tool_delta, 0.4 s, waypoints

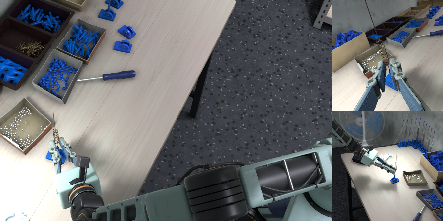R -151 1214 695, -39 34 86, 91 0 41, 11. Camera 1295, 8 83 56, 100 -10 0

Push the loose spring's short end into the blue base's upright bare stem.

R495500501500501500490
